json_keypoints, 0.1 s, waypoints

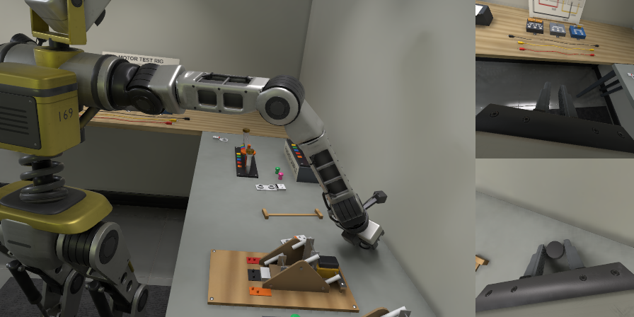R 174 -787 19, 56 -44 -71, -62 -79 0, 36. L 476 350 253, 79 3 -62, 3 -100 0, 17. Base. Camera -683 -571 535, 91 17 -37, 22 -97 10
{"right": {"points": [107.2, -735.0, 103.5, 191.5, -765.2, 18.8, 156.8, -809.6, 18.8]}, "left": {"points": [382.2, 346.7, 327.5, 477.1, 331.6, 253.3, 475.8, 368.3, 253.3]}, "base": [0.0, 0.0, 0.000]}

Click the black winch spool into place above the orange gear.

{"right": {"points": [108.5, -734.2, 104.3, 181.3, -778.5, 19.3, 168.8, -794.5, 19.3]}, "left": {"points": [383.1, 346.9, 326.7, 478.0, 331.7, 252.6, 476.7, 368.4, 252.5]}}
